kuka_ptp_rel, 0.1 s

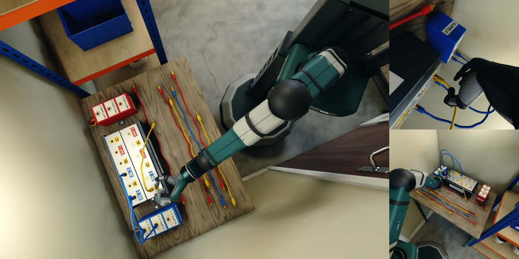R joints 27 48 98 -46 -83, 696 -366 153, 41 -89 -21, 91 42 -1, 12, tips 18 28 106, 17 66 108, 6 43 74. Torso joints 657. Base. Camera 522 -269 1032, -11 -6 -99, -42 91 -1

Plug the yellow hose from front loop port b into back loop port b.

PTP_REL {A1 -0.04, A2 -3.19, A3 4.76, A4 -1.34, A5 -0.10}
GRIP(11.1)
